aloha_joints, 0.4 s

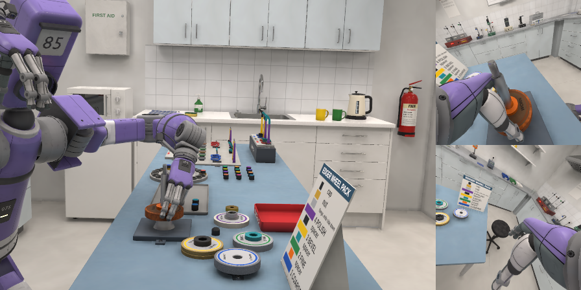R joints 38 132 45 114 -56 81 -132, 371 -198 363, 0 0 -100, 100 0 0, 96, tips 15 -12 123, 21 106 124, 4 106 125, -13 107 122. L joints 85 88 -50 125 118 -60 -14, 377 223 63, -24 -23 -94, -64 76 -2, 93, tips 15 6 124, 24 -102 125, 7 -102 125, -10 -40 61. Torso joints 347. Base. Camera 1038 -720 427, -47 87 -17, 88 48 3
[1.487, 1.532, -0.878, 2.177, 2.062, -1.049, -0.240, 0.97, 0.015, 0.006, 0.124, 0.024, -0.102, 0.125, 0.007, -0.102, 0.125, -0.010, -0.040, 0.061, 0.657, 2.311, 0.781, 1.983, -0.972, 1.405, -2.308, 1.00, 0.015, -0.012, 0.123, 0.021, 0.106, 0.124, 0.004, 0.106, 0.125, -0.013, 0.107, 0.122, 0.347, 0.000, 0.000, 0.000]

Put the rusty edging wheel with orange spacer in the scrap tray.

[1.545, 1.515, -0.813, 2.164, 2.096, -1.140, -0.182, 0.81, 0.017, -0.036, 0.124, 0.023, -0.079, 0.128, 0.006, -0.081, 0.125, -0.010, -0.041, 0.057, 0.657, 2.310, 0.780, 1.984, -0.972, 1.405, -2.308, 1.00, 0.015, -0.012, 0.123, 0.021, 0.106, 0.124, 0.004, 0.106, 0.125, -0.013, 0.107, 0.122, 0.347, 0.000, 0.000, 0.000]
